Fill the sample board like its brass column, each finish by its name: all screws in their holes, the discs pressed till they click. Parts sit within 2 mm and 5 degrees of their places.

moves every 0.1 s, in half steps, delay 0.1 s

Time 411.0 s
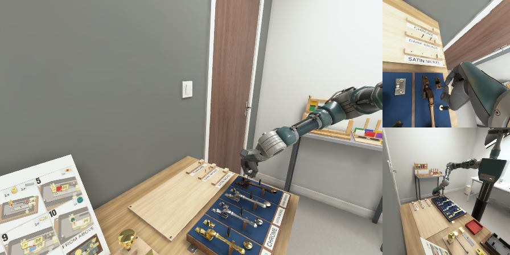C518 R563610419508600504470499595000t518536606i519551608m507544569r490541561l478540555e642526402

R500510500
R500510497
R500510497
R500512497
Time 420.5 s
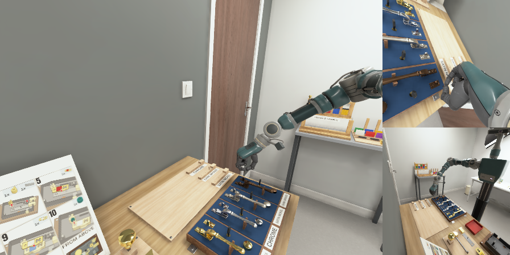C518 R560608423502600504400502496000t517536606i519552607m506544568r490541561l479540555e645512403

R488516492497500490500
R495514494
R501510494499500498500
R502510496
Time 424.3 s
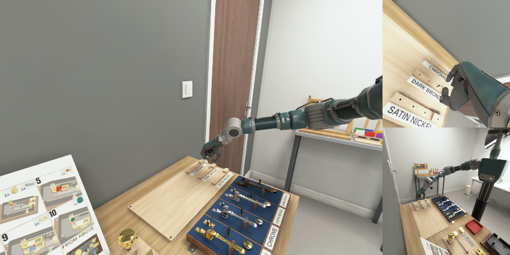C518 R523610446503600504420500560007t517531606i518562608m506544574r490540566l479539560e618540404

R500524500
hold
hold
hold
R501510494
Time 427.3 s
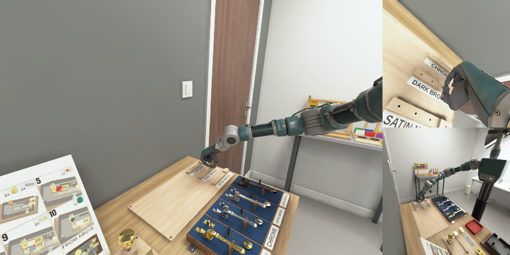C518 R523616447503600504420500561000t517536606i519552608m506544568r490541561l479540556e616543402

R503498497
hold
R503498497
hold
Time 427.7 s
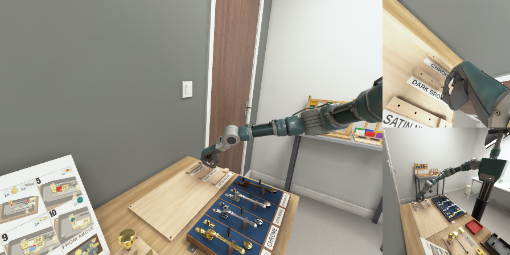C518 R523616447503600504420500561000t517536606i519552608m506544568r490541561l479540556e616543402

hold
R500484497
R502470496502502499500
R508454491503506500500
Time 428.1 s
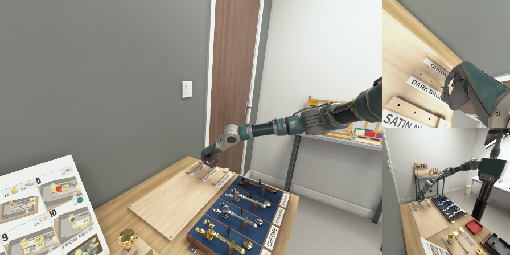C518 R524613447503600504421500561000t517536606i519552608m506544568r490541561l479540556e617542403

R515448480500510500500
R529450466500520500500
R540460454500530500500
R547476446500534500500e538476502
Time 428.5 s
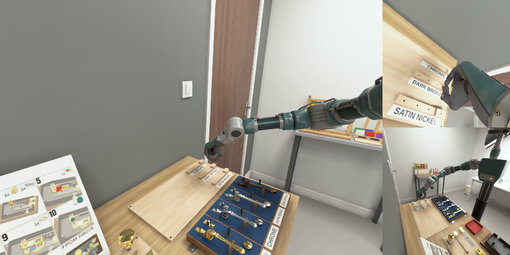C518 R529603441503600504430499571000t517536606i519552608m506544568r490541561l479540556e625537404

R548488445500536500500
R548496442499536498500
R548498445499536498500
R548500445500536500500
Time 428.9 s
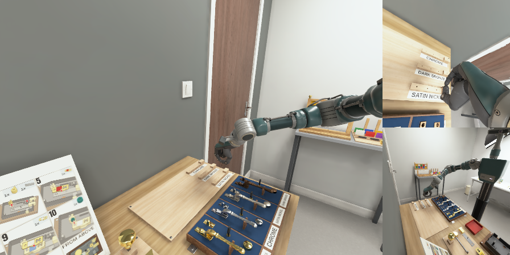C518 R539602429504600503451499587000t517536606i519552608m506544568r490541561l479540556e631534403

R548502445500536500500
R547504446499534498500
R540508451499532498500
R527520467499522498500
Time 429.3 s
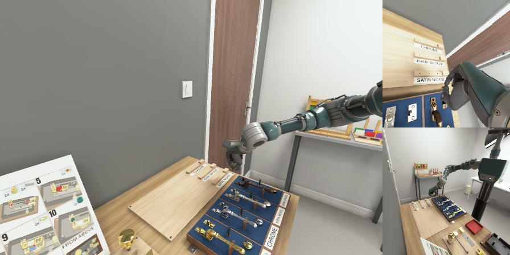C518 R549603419505600502474499597000t517536606i519552608m506544568r490541561l479540556e634534402

R513530481
R505522493500502500500
hold
R500500497
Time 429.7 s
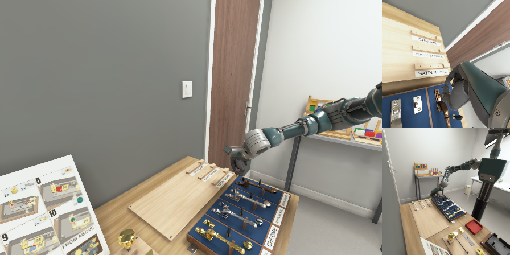C518 R550607417505600502478499598000t517536606i519552608m506544568r490541561l479540556e634537401

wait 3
R504502492497500503500
R507506486492500506500
R507510486492500506500
R505512491497500505500
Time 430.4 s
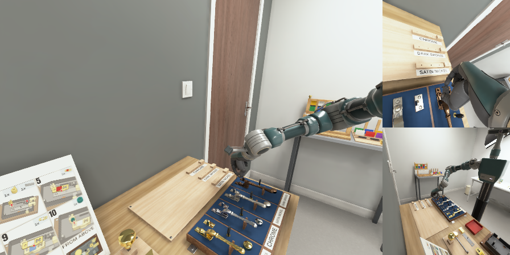C518 R551608415502600498478502598000t517536606i519552608m506544568r490541561l479540556e635535401

R502512493
R502510496
R500510497
R500510497
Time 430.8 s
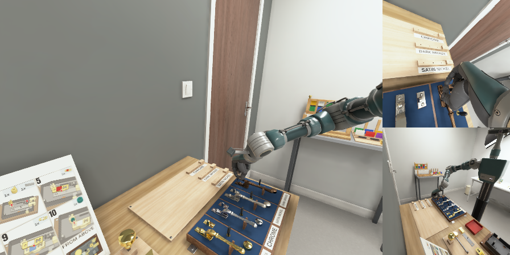C518 R551611415500600497478503598000t517536606i519552608m506544568r490541561l479540556e635536401

R500512497
R500512497
R500510497
R500508497t500501500
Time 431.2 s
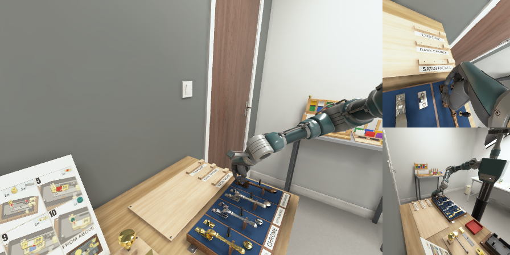C518 R551614415501600497478503598000t517536606i519552608m506544568r490541561l479540556e635538400

R500506497i500499500
Rt500499500i500501500
Ri500502500
Rt500497500i500503500
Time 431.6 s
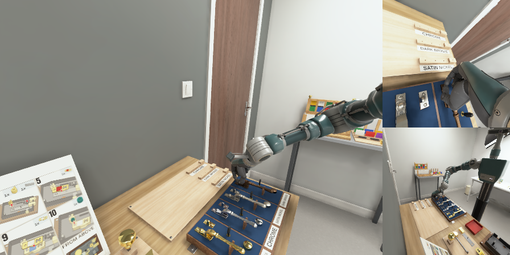C518 R551615415501600497478503598000t517536606i519552608m506544568r490541561l479540556e635539400

Rt500496500i499508500m500500502r500500502l500500502
Rt500498500
Rt500501500m500501503l500499502
Rt500501500m500500502r500500502l500500502
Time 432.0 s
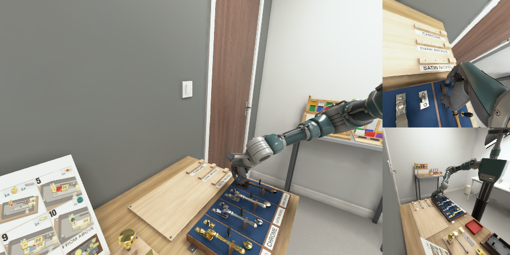C518 R551615415501600497478503598004t517533606i518559608m506544570r490541563l478539557e635539400

Rm500500502
Rm500500502r500500502
Rm500500502l501500501
Rr500499501
R502496499t500497500i499503500m500500501r500499501
R502482499t500491500i499508500
R500464497t499487501i498513500
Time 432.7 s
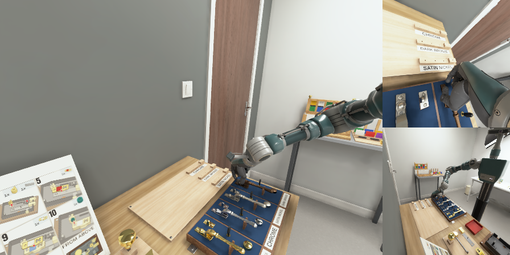C518 R551614415501600497478503598006t517532606i518562608m507544574r490540566l479539560e635538400

R502446499500498500500t499483503i498516502
R507432505500494500500t497484510i498517510
R512424521500486500500t497488510
R519426536502476499500
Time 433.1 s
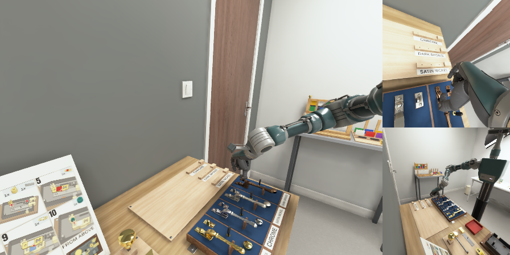C518 R552602416501600498475502597035t515513613i515582615m507544574r490540566l479539560e639528403

R521444548503466500500
R525470552501462502500
R526488554501462502500t502500500
R527496555501464502500
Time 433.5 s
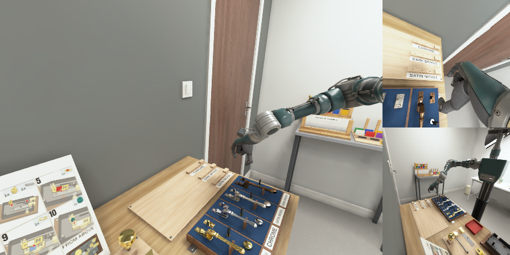C518 R557593427501600499452501588041t514509618i515585618m507544574r490540566l479539560e645510403

R523498551503466503500
R521498542503470503500
R512498524501480502500
R505498506
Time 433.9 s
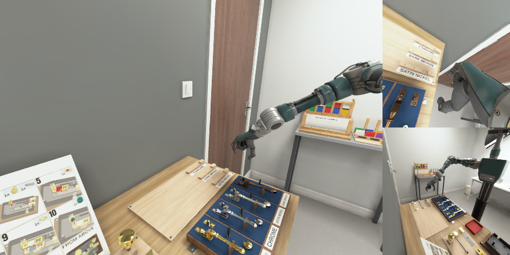C518 R561593437500600500433500574041t515509617i515585618m507544574r490540566l479539560e647502402

hold
hold
hold
hold
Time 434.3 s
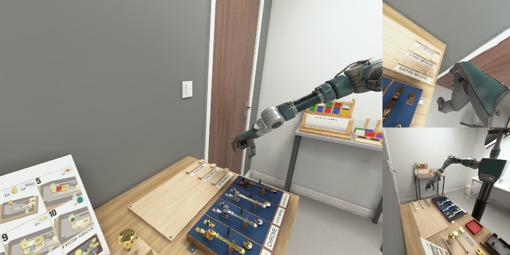C518 R561593437500600500432500573041t515509617i515585618m507544574r490540566l479539560e647501402

hold
hold
hold
hold
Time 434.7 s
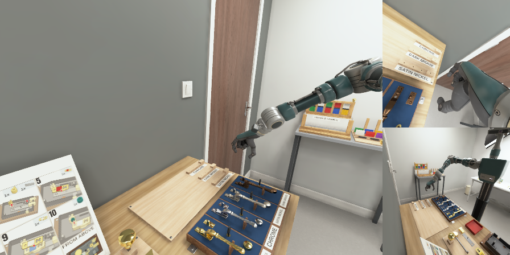C518 R561593437500600500432500573041t515509617i515585618m507544574r490540566l479539560e647502402

hold
hold
hold
hold
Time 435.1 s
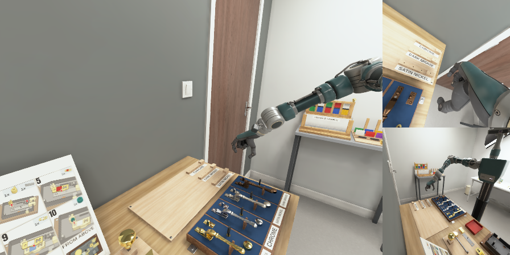C518 R561593437500600500432500573041t515509617i515585618m507544574r490540566l479539560e647502402

done
